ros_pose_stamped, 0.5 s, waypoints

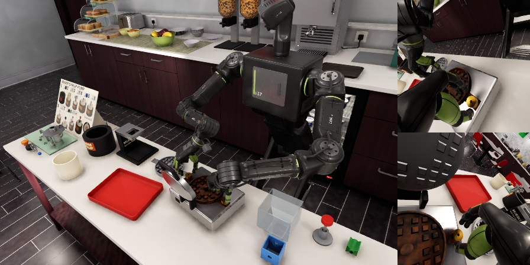R 501 -101 903, -1 1 -100, 77 -64 -1, 36, tips 15 21 124, 23 72 125, 7 73 125, -10 41 66, -21 39 59. L 501 104 911, -1 1 -100, 48 88 1, 36, tips 15 -21 125, 23 -72 125, 7 -72 125, -10 -40 66, -21 -39 60. Base. Camera 991 568 1626, -54 -64 -54, -72 69 -8
right_pose: {position: {x: 0.5011, y: -0.1013, z: 0.9026}, orientation: {x: -0.905, y: -0.425, z: 0.001, w: 0.006}}
right_gripper: {position: 0.0359}
right_thumb: {thumb_x: 0.0145, thumb_y: 0.0214, thumb_z: 0.1242}
right_index: {index_x: 0.0233, index_y: 0.0720, index_z: 0.1251}
right_middle: {middle_x: 0.0068, middle_y: 0.0726, middle_z: 0.1253}
right_ring: {ring_x: -0.0098, ring_y: 0.0406, ring_z: 0.0658}
right_little: {little_x: -0.0210, little_y: 0.0394, little_z: 0.0594}
left_pose: {position: {x: 0.5007, y: 0.1037, z: 0.9110}, orientation: {x: -0.246, y: -0.969, z: -0.005, w: 0.004}}
left_gripper: {position: 0.0360}
left_thumb: {thumb_x: 0.0149, thumb_y: -0.0212, thumb_z: 0.1245}
left_index: {index_x: 0.0233, index_y: -0.0720, index_z: 0.1251}
left_middle: {middle_x: 0.0068, middle_y: -0.0725, middle_z: 0.1253}
left_ring: {ring_x: -0.0099, ring_y: -0.0401, ring_z: 0.0659}
left_little: {little_x: -0.0213, little_y: -0.0390, little_z: 0.0597}
base: {forward: 0.0000, left: 0.0000, turn_left: 0.000}

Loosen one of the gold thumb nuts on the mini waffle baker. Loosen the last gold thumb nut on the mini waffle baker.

right_pose: {position: {x: 0.5000, y: -0.1023, z: 0.8859}, orientation: {x: -0.938, y: -0.347, z: 0.001, w: 0.004}}
right_gripper: {position: 0.0361}
right_thumb: {thumb_x: 0.0146, thumb_y: 0.0212, thumb_z: 0.1242}
right_index: {index_x: 0.0233, index_y: 0.0721, index_z: 0.1251}
right_middle: {middle_x: 0.0068, middle_y: 0.0728, middle_z: 0.1254}
right_ring: {ring_x: -0.0099, ring_y: 0.0406, ring_z: 0.0650}
right_little: {little_x: -0.0214, little_y: 0.0393, little_z: 0.0587}
left_pose: {position: {x: 0.4990, y: 0.1032, z: 0.8955}, orientation: {x: -0.510, y: -0.860, z: -0.006, w: 0.005}}
left_gripper: {position: 0.0356}
left_thumb: {thumb_x: 0.0147, thumb_y: -0.0217, thumb_z: 0.1242}
left_index: {index_x: 0.0233, index_y: -0.0721, index_z: 0.1251}
left_middle: {middle_x: 0.0068, middle_y: -0.0726, middle_z: 0.1254}
left_little: {little_x: -0.0213, little_y: -0.0392, little_z: 0.0597}
base: {forward: 0.0000, left: -0.0001, turn_left: 0.000}
